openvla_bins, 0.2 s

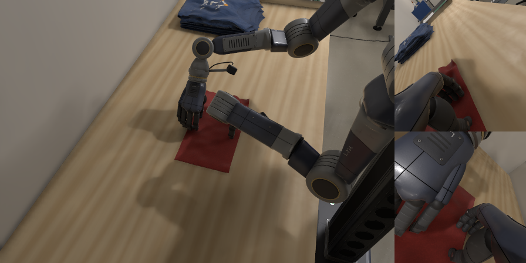R 0 -35 1033, 2 65 76, -32 73 -61, 40, tips 15 19 125, 21 74 125, 4 74 125, -13 75 122, -28 77 109. L 120 -8 1006, 2 64 76, -31 73 -61, 40, tips 15 -19 124, 21 -74 125, 4 -74 125, -13 -75 122, -28 -76 109. Base. Camera 778, -3 -65 -76

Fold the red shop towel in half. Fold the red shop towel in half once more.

128 128 127 128 128 128 107 128 128 127 128 128 128 128 128 128 128 128 128 128 128 128 128 128 128 128 128 128 107 128 128 128 128 128 128 128 128 128 128 128 128 128 128 128 128 128 128
